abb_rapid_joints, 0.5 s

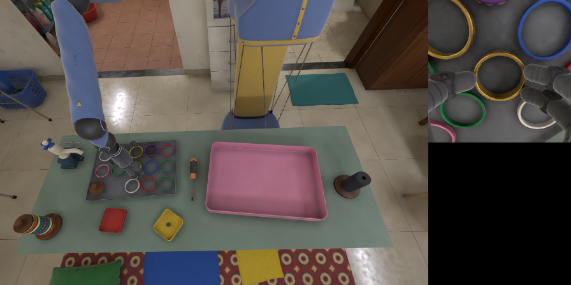R joints 91 72 -124 86 -56 3 61, 641 -723 23, 1 2 -100, 72 69 2, 55, tips 0 -40 164, 15 38 164, -15 38 165. Torso joints 826. Base. Camera 997 -295 914, -48 -3 -88, 1 100 -4
MoveAbsJ [91.3,71.8,-124.2,85.6,-56.3,3.1,60.7], vmax, fine, tool0;
g_MoveTo 54.9;
Set_thumb [0.0,-39.7,163.9];
Set_index [15.2,37.5,164.5];
Set_middle [-15.2,37.9,164.6];
Set_torso [826.3];
Set_base [0.0,0.0,0.0];

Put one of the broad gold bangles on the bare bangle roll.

MoveAbsJ [91.3,71.8,-124.2,85.5,-56.2,3.1,60.7], vmax, fine, tool0;
g_MoveTo 38.0;
Set_thumb [0.0,-33.8,161.7];
Set_index [15.2,35.5,165.5];
Set_middle [-15.2,34.1,165.0];
Set_base [0.0,0.2,0.0];
